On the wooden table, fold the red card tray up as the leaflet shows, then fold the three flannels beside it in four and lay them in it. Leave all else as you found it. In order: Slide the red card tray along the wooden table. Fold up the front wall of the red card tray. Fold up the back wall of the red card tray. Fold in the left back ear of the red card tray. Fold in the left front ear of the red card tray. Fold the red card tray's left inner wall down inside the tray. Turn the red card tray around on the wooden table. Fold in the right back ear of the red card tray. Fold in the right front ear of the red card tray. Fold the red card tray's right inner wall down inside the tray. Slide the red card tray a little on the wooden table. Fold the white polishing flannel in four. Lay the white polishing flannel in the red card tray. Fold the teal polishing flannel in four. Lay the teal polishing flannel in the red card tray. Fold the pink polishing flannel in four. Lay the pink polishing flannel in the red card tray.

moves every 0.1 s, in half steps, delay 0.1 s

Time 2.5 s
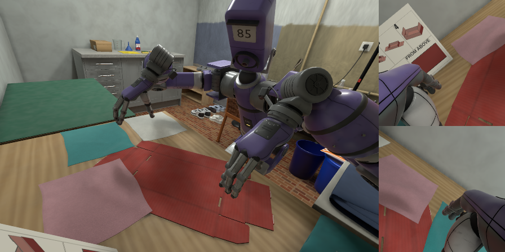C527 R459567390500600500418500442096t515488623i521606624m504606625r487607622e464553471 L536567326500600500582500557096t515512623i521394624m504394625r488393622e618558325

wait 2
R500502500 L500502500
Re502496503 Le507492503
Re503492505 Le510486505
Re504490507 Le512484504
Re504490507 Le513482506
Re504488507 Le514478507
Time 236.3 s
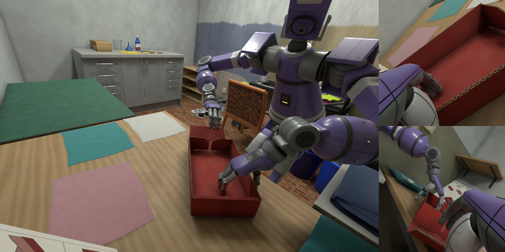C527 R536589421501581441501441419055t516512625i521582625m504582625r488582621e531540539 L545596346502600500600498502085t515503624i521403625m504403625r487403622e642547343

R500508478
R500506481
R498504487
Lm500496501
hold
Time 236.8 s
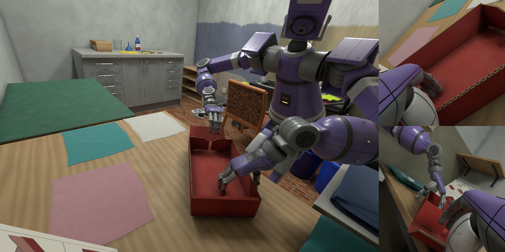C527 R536590416501581442501442419055t516512625i521582625m504582625r488582621e529543535 L545596346502600500600498502085t515503624i521403625m504403625r487403622e642547343

hold
R499494491
R499486484
R498480482
R497476485
R496474486
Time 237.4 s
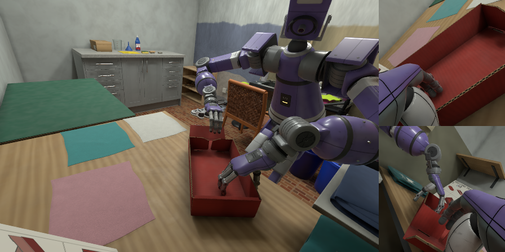C527 R536587414501581442501442419055t516512625i521582625m504582625r488582621e527541532 L545596346502600500600498502085t515503624i521403625m504403625r487403622e642546343

R497472485t499500499
R498474482
R497476481
R497476478
R497476478t499502500
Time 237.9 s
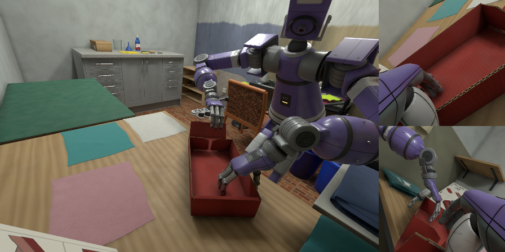C527 R535580410501581442501442419057t515510624i521582625m504582625r488582621e523536528 L545596346502600500600498502085t515503624i521403625m504403625r487403622e642547343

R496478479t499503500
R496480479e486478478
R497488485t500504500
Rt500505500 Lm500497501
hold
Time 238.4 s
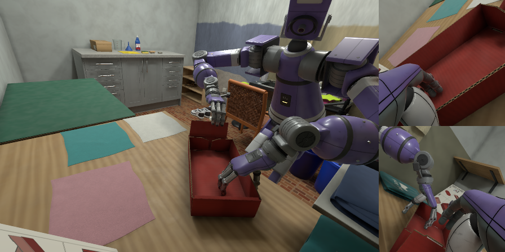C527 R535575404501581442501442419057t515510624i521582625m504582625r488582621e520532523 L545596346503600500600497502085t515503624i521403625m504403625r487403622e642546343

Rt500505500
R498498497
R498494487
R499490477t500504500
R497488473
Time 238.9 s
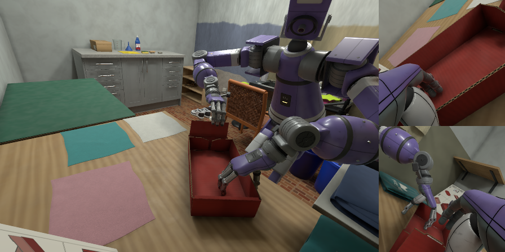C527 R535574403501581442501442419055t515512624i521582625m504582625r488582621e519531522 L545596346502600500600498502085t515503624i521403625m504403625r487403622e642546343

R498486471
R496488472t500504501
R496488472
R498492471t500503500
R498496471
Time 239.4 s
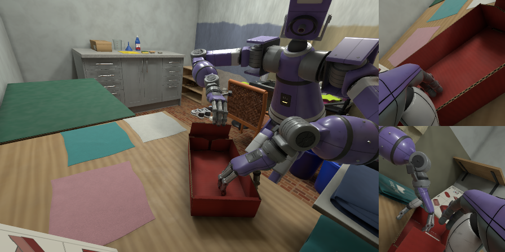C527 R534570396501581442501442419054t515513625i521582625m504582625r488582621e516529515 L545596346502600500600498502085t515503624i521403625m504403625r487403622e642546343

R496498472t500501499
R495500470
R495500470
R496500472t499500500
R495504474
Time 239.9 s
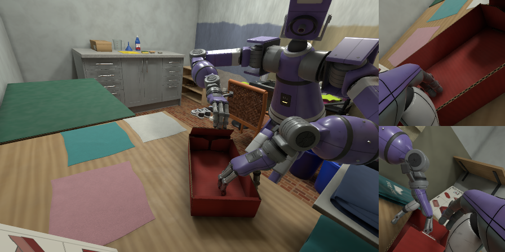C527 R534569388501581442501442419054t516513624i521582625m504582625r488582621e514529505 L545596346502600500600498502085t515503624i521403625m504403625r487403622e642546343

R495508474t498500500 Lm500498500
R496510476
R496510476
R497512478t498499500
R498514482
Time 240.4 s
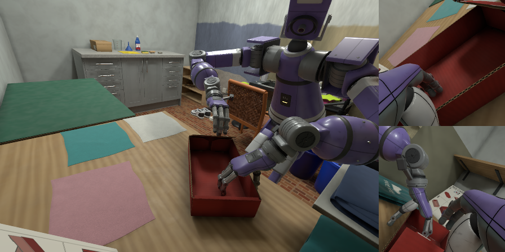C527 R533571382501581442501442419054t515513624i521582625m504582625r488582621e514530500 L545596346503600500600497502085t515503624i521403625m504403625r487403622e642546343

R500510488t499499500 Lm501498501
hold
Lm501499502
hold
R497500499 Lm500499502
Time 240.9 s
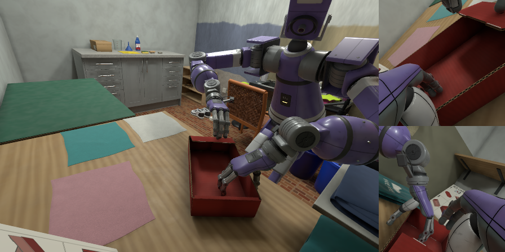C527 R533572380501581442501442419055t514512624i521582625m504582625r488582621e514532498 L545596346503600500600497502085t515503624i521403625m504403625r487403622e642546343

R497494509497500499500
R497488521496500501500
R498486525496500501500
R498486525496500501500
R496490534493500500500t500499501
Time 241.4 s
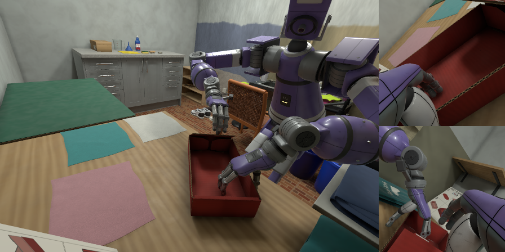C527 R533569384501580440501440420054t515513624i521582625m504582625r488582621e514532503 L545596346502600500600498502085t515503624i521403625m504403626r487403622e642546343

R495494544492500498500
R496496548492500498500
R497498550490500499500
R496506553490500499500
R496512555491500501500t500500499
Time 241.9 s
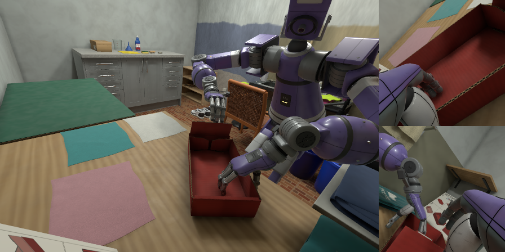C527 R532568398501574433500433426056t515511625i521582625m504582625r488582621e520538522 L545596346502600500600498502085t515503624i521403625m504403626r487403622e642546343

R494514554491498501500 Lm500498500
R496514553490498499500
R498514552490500499500
R498514549492500498500
R498518549492500498500
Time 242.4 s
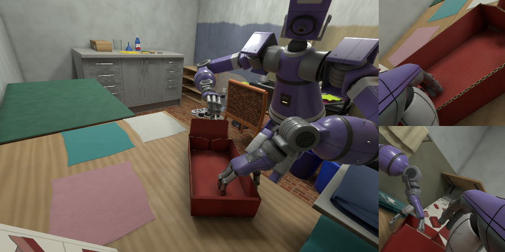C527 R531571412501568427501427432056t515511624i521582625m504582625r488582621e530545535 L545596346502600500600498502085t515503624i521403625m504403625r487403622e642546343

R498516544490500499500
R497510528
hold
Lm500499502
R499502498
R500504500t500503500i500497500m500497500r500497500
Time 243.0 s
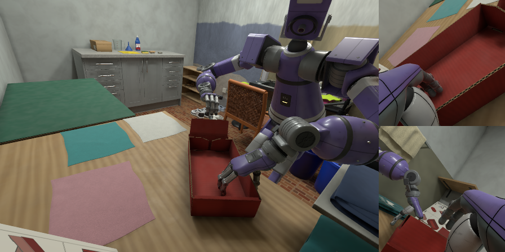C527 R531573420502564424501424436056t515511624i521582625m504582625r488582621e540550544 L545596346503600500600497502085t515503624i521403625m504403625r487403622e642546343

R498512504t500505500i500495500m500495500r500495500
R497522507t500505500
R495526508t500505500m500499500r500497500
R497526507t501515498i499492499m500496499
R498532501t500502500i500499500m500499500
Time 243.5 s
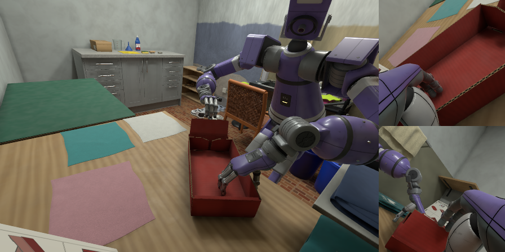C527 R530577421502564423501423436046t515516624i521577625m504577625r488578621e542552544 L545596346502600500600498502085t515503624i521403625m504403626r487403622e642546343

R497534492t500498500
R499524479
R500508467 Lm500499500
R499498462503500501500
R499494462
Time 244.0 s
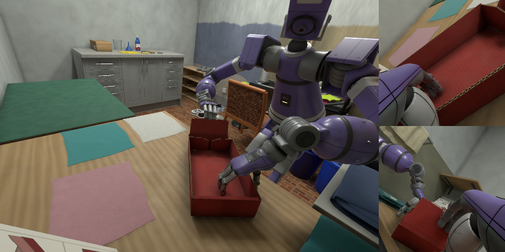C527 R530583417502564423501423436043t515518624i521576625m504576625r488577621e542557540 L545596346502600500600498502085t515503624i521403625m504403626r487403622e642546343

R500494467 Lm500499501
R500494467503500501500 L503512501
R500494464504500499500
R499498465507502500500
R499500465507502500500
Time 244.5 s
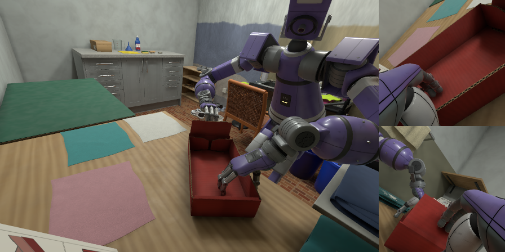C527 R530581408502566425501425434043t515518624i521576625m504576625r488577621e535557532 L545596346503600500600497502085t515503624i521403625m504403625r487403622e642546343

R500500467507500500500
R501500468511498498500i499500500
R499502469513500498500
R500504471514500500500
R500506474513500501500
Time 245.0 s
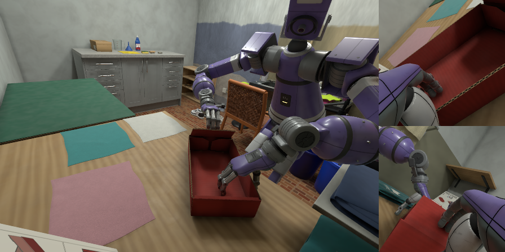C527 R531581399502573431500431427044t515518624i521576625m504576625r488577621e526550522 L545596346503600500600497502085t515503624i521403625m504403625r487403622e642546343

R497504485508500502500e479470475
Lm501499502
R499502498i501500500m500503501
hold
R499502496502500499500t500502500i500498500m500499500r500497500
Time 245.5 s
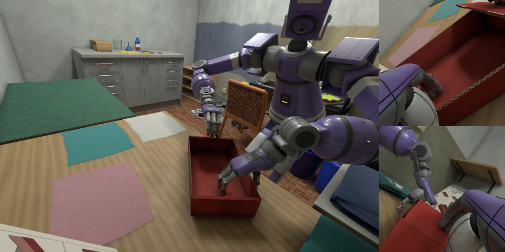C527 R531582396501577436501436423043t515518624i521576625m504575625r488577621e521544517 L545596346502600500600498502085t515503624i521403625m504403626r487403622e642546343

R498506487509500499500t500504500i500498500m500499500r500496500
R497510481516500499500t501515498i500492499m500497500 Lm500498501
R499512479524500501500t502525494i500486497m500494499
R498512482529500500500t502527492i499485497m500493499
R498510487526500500500t499491502i500504501m500502502 Lm500498500
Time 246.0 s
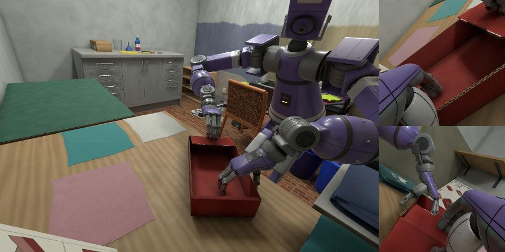C527 R531584393501583444501444417026t516529623i521569624m504571624r488574622e516535510 L545596346502600500600498502085t515503624i521403625m504403626r487403622e642546343

R497508488524500501500t499486503i500507502m500504502
R500508488522498500500t499483503i501510502m500506502
R499510491522500500500t500492501i500505501m500504501 Lm502500501
R499508491526500500500t501500500i500500499m500502501
R499508491529500500500i500498500
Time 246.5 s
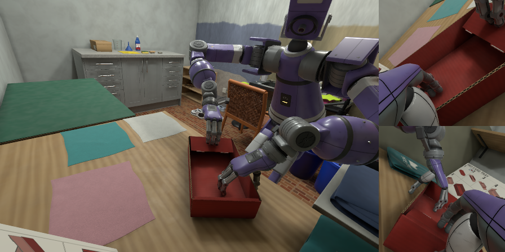C527 R530586392501593463501463407042t514518625i521575626m504575626r488573622e513517497 L545596346503600500600497502085t515503624i521403625m503402625r487403622e642546343

R498506494520500501500m500499501
Ri500499500m500498500 Lm502501501
Rt500501500m500497500
Rm500497499
R499504498503500501500t500503500r500497500
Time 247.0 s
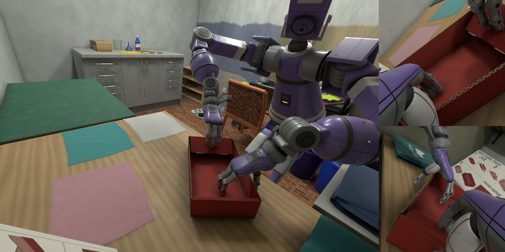C527 R530587391500597477501477403040t515520625i521573625m504576626r488573622e514505486 L545596346502600500600498502085t515503624i521403625m504402625r487403622e642546343

R500508500513500498500t500505500m500498499r500495500 Lm501502501
R501512502525500498500t500505500
R502514503529500500500t500505499r500495500
R501512504530500502500t500505500r500501500e550428415
R498510504524500501500r500501500e539454439
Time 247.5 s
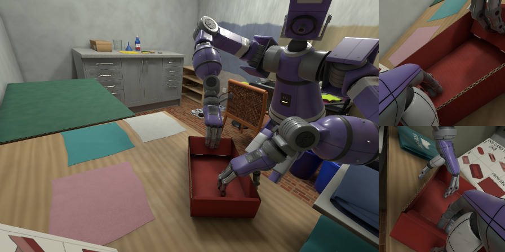C527 R530588392500600491501491400033t515526625i521573625m504574625r488570622e519493475 L545596346503600500600497502085t515503624i521403625m504402625r487403622e642546343

R498508501519500500500t499503500r500501500e522482464 Lm501502501
R499508503516500499500t499504500e514492477
R501508504514500500500t500504500i500501500 Lm501503501
R503508505510500501500
R502506506502500499500t500504500e487514516 Lm501503502
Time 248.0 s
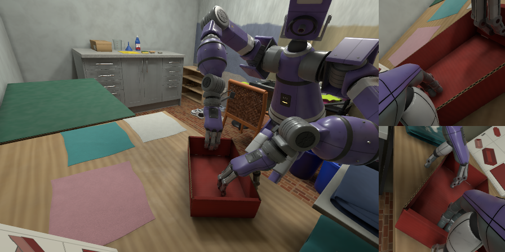C527 R530589393499600508501508400027t515532624i521573625m504574625r488571622e525486465 L545596346502600500600498502085t515503624i521403625m504402625r487403622e642547343

R500504507492500498500t500504500e476524532
R502504506484498498500t500504500
R503502505480498499500t500504500r500499500 Lm500503501
R502500506477500498500t500504500 Lm500503501
R501500504477502498500t500500499
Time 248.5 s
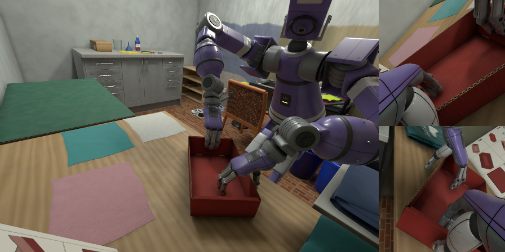C527 R530590394500600500502500400023t515537625i521575625m504575625r487572622e519494474 L545596346502600500600498502085t515503624i521403625m505403626r487403622e642547343

R499498503480500499500t501513495i500491499m500495499r500497499
Rt504528486i499482496m500490497r500494499
Rt506539477i499476493m500486495r501492498
Rt505536479r501493498
Ri500480494m501490497r501493498
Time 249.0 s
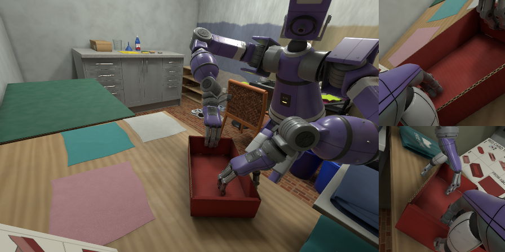C527 R530590395500599488502488401013t515542623i521569625m504570624r487570621e514505486 L544596346502600500600498502085t515503624i521403625m504403626r487403622e642547343

hold
hold
Rt505534480 Lm500502500
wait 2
R501496497488500500500
R500498500478500500500
R497498502476502499500
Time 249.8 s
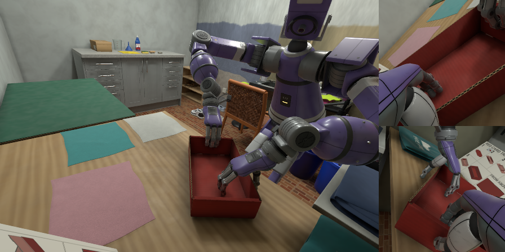C527 R530590395501598482502482402012t516542623i522569625m505570624r488569621e513508488 L545596346502600500600498502085t515503624i521403625m503404625r487403622e642547343

R498498501476502499500 Lm501502502
R498500501476500499500
R497500499477500501500 Lm502501502
R497498499484502501500t504531482i498480493r500492498
hold
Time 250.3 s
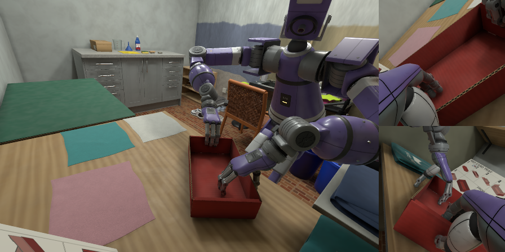C527 R530590395501593463502463407008t516545621i522568625m505569624r488570621e513526502 L545596346502600500600498502084t515503624i521403625m503404625r487403622e642546343

Rt504528483r500492498
Lm502501501
R499498496t505528484i500482494m500492498r500492498
hold
hold
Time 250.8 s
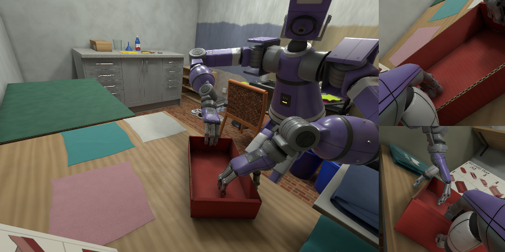C527 R530590395501592462501462408004t515547621i521565624m505566624r487567621e514528504 L545596346502600500600498503085t515503624i521403625m503403625r487403622e642546343

Lm503501501
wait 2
R500498493512500500500t504526486i499485494m500494497
R501498490526500500500t503523488i499487495m500495498
R501498490532500501500t503522489i500488495m500496498
R499500491533500500500t503521490i500490496m500497499
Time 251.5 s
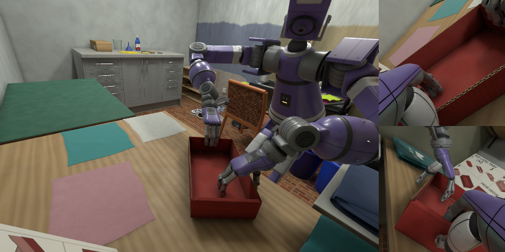C527 R530590395501597477502477403004t515545622i521564624m504565624r487565621e513516494 L545596346502600500600498503085t515503624i521403625m505403625r487403622e642546343

R500502493532500501500t503521490i500491497r501495499
R500504493534500501500t503520490m500498499e524416413
R497506492534502501500i500492497
R497506492534502501500t502519491e534444423 Lm501501501
R497508492532502501500m500499500e523478444
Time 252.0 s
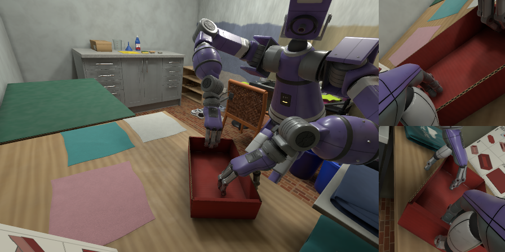C527 R530590394500600503502503400005t516545623i521564623m504565623r488564621e517497477 L545596346503600500600497503085t515503624i521403625m505403625r487403622e642546343

R498508494529500500500i499493498e509510466
R498508497519500500500r500498499e503514479
Rt502521490i500494499e500508493 Lm501502501
Ri500494499
hold
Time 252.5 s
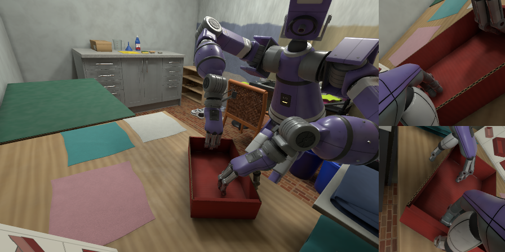C527 R530590394499598519501519402005t516544623i521563623m504565623r488564620e520495469 L545596346502600500600498502085t515503624i521403625m504403625r487403622e642546343

hold
R499506498497500499500t501511496i500497499m500499500r500499500
R499502496490500499500t500501500i501500500m500499500r500500501e493508514
R498502494490500499500t500499500i500501500m500501500r500501500
R498502494490500499500t500499499i500502500m500503500r500502500e491514515
R499502496490500499500t500500499i500503500m500504500r500503500 Lm502502501
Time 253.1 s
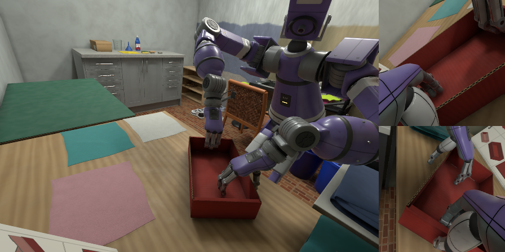C527 R530590393500599513502513401008t516540624i522563623m504564623r488564621e519496471 L545596346502600500600498502085t515503624i521403625m504403625r487403622e642547343

R499500498490500499500t500501499i500504500m500504500r500504500e490516518
R500490500493500500500t500489500i500511502m500509501r500510501e488516529
R501478502493502500500t500476499i500517502m500515501r500514501e487518535 Le494496499
R499470503490502499500t500467499i500521502m500519502r500518501e489512538
R499470506490500499500t500480500i500514501m500513501r500512500e493504533
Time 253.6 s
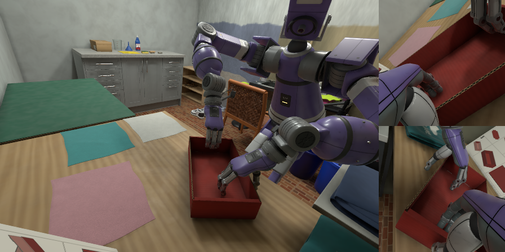C527 R530587393500600505501505400032t515529624i521575625m504575624r488574621e516501478 L545596346502600500600498502085t515503624i521403625m504403625r487403622e642546343

R500474507t499493500i500506500m500505500r500505500 Lm501502501
R502476511i500499500m500499500r500499500
R502478513i500497499m500496500
R500478514i500496500
R499488517
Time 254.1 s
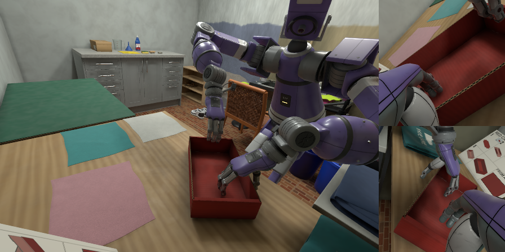C527 R531580395500600500501500400061t514510624i521587626m504586625r488584622e515499485 L545596346502600500600498502085t515503624i521403625m504403625r487403622e642546343

R500498522i500498500
R498502523
R500502522
R500506514
R499510506 Lm501501502
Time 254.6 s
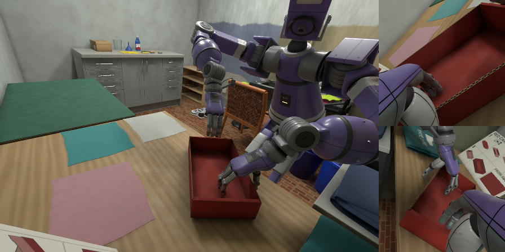C527 R530578401500600500501500400058t514510624i521583625m504584625r488584622e515498491 L545596346502600500600498502085t515503624i521403625m504403625r487403622e642546343

R497512499
R499512498
R500508500
R500506500 Lm501501501
R500508500
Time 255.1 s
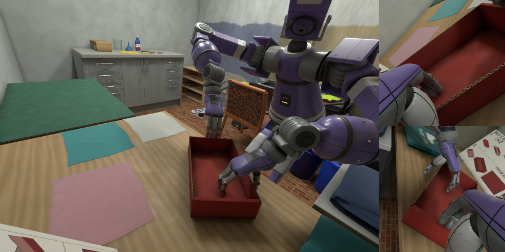C527 R530580401500600500501500400058t514510624i521583625m504583625r488584622e515500491 L545596346502600500600498502085t515503624i521403625m504403626r487403622e642546343

R500510500
R500512500
R498514501m499501501 Lm501501500
Rm499501502
Rm499502502
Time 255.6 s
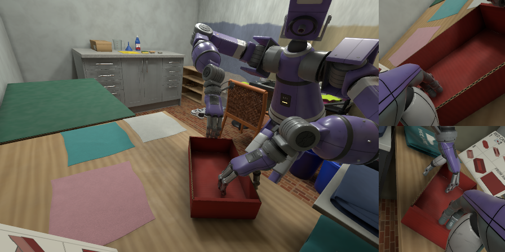C527 R530581401500600499501499400057t514510624i521583625m504582624r488584622e514500491 L545596346502600500600498502085t515503624i521403625m504403626r487403622e642546343

hold
hold
R499500503t501506500i500495500m500496501r500495500 L501506502m501502501
R499486503e504478499 L501502502
R498474501i500499500r500495500 L499498503
R498468504t500504500i500503500m500495500r500495500 L499494503m501502501
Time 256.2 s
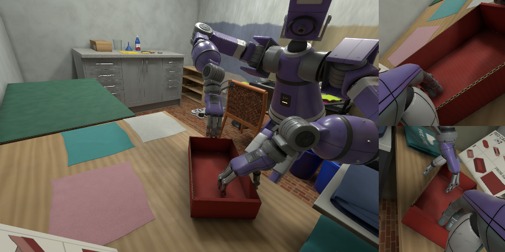C527 R530579402500600500501500400050t515514624i521579625m504579625r488580622e515499492 L545596346503600500600497502085t515503624i521403625m504403625r487403622e642546343

R491478523500510500500t500504500m500495500r500495500 L498490501
R481488544498522501500e498512556 L497486502m499500500
R477494556497526502500i500497500m500499500e498528573 L496490517m499499499
R477492556497526502500t500510499i500491500m500498499 L496496531
R477492556497526502500t500501500i500495500m500499500 L496500538
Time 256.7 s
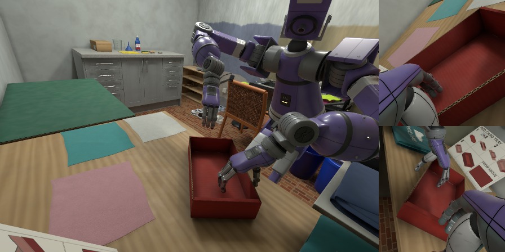C527 R527574409499600499488499401044t515519624i521582625m504574625r488574622e515499503 L544594348505600501600495502084t515503624i521403625m504404626r487403622e641545343

R477492553497524502500i500495500 L496502538m500499500
R477492553498524501500i500498500m500501500 L495502537
R476494554498526501500 L494500535
R476494554497526502500 L488500522
R477492553497524502500 L481502508
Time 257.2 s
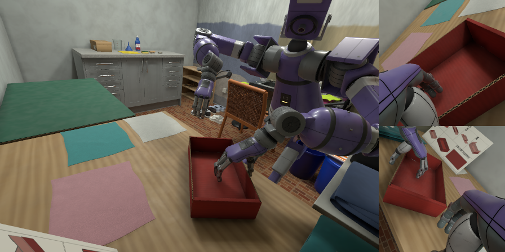C527 R520572425497600496464495407038t515520624i521574625m504573625r488574622e518504521 L543594358505600501600495502085t515503624i521403625m504403625r487403622e638547344

R478492555498524501500 L476502499
R477494556498526501500 L476500499
R476494554497526502500 L476500499
R477494553497524502500 L476500499
R477494556498524501500 L476500499
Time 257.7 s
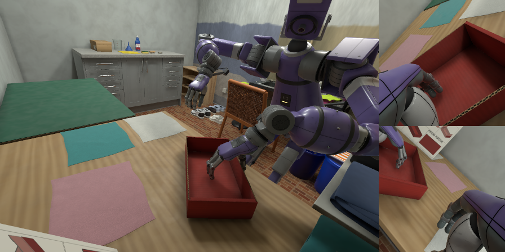C527 R514570440494600493443491418039t515520624i521574625m504574625r488574622e526509537 L537594359505600501600495502085t515503624i521403625m504403625r487403622e632548345

R477492556498526501500 L476500499
R476492554497526502500 L476500499
R476492554497526502500 L477500501
R477494553498526501500 L476500499t501500500
R480494549498522501500 L478498500
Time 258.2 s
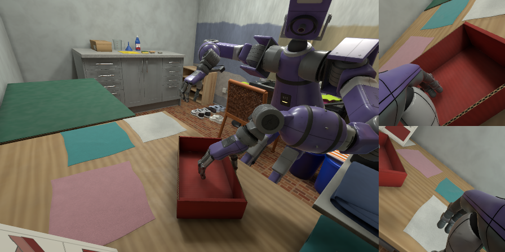C527 R507567455491599492425488435039t515520624i521574625m504574625r488574622e536515550 L530594359505600501600495502085t515503624i521403625m504403625r487403622e626548347

R486496530498514501500 L490490499
L500482500
R500500500 L506478498
L507476500
L504468502
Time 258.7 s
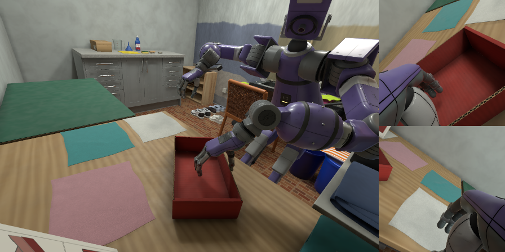C527 R504566462489599492418487444039t515520624i521574625m504574625r488574622e541518555 L528590359505600501600495502085t515503624i521403625m504403625r487403622e624547347

L502460503
L502456503
L502454503e496474491
L502456503
L502460503
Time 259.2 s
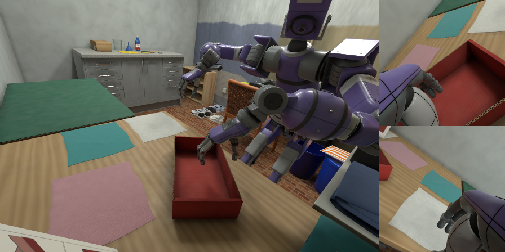C527 R504567462489599492418487444039t515520624i521574625m504574625r488574622e541518555 L529579359505600500600495502085t515503624i521403625m504403625r487403622e623542345

L499472503
hold
L500500500
hold
B501500500
B507496500
